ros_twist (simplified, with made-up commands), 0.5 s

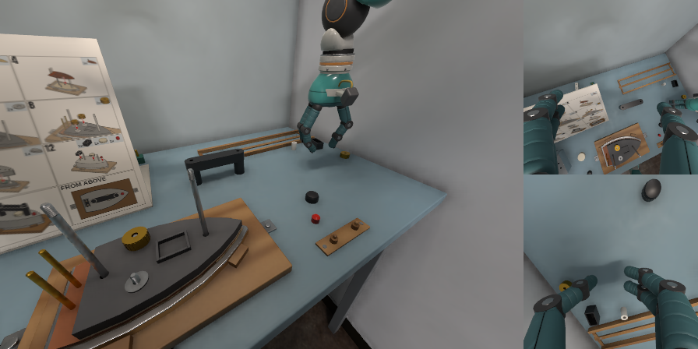R 567 -210 69, 4 -4 -100, -2 100 -4, 37, tips 0 -28 146, 12 27 147, -12 26 146. L 538 182 403, 50 -6 -86, -1 -100 6, 126, tips 0 75 145, 12 -74 147, -12 -74 147. Base. Head -8 32. Camera 196 -12 226, 84 -12 -53, -14 -99 0

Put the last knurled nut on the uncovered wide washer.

right_twist: {linear: {x: 0.071, y: -0.145, z: -0.012}, angular: {x: -0.02, y: -0.01, z: -0.93}}
right_gripper: {position: 0.037}
right_thumb: {thumb_x: 0.000, thumb_y: 0.000, thumb_z: 0.000}
right_index: {index_x: 0.000, index_y: 0.000, index_z: 0.000}
right_middle: {middle_x: 0.000, middle_y: 0.000, middle_z: 0.000}
left_twist: {linear: {x: 0.000, y: 0.000, z: 0.000}, angular: {x: 0.00, y: 0.00, z: 0.00}}
left_gripper: {position: 0.126}
left_thumb: {thumb_x: 0.000, thumb_y: 0.000, thumb_z: 0.000}
left_index: {index_x: 0.000, index_y: 0.000, index_z: 0.000}
left_middle: {middle_x: 0.000, middle_y: 0.000, middle_z: 0.000}
cmd_vel: {linear: {x: 0.000, y: 0.000}, angular: {z: 0.000}}
head: {pan: 0.00, tilt: 0.00}
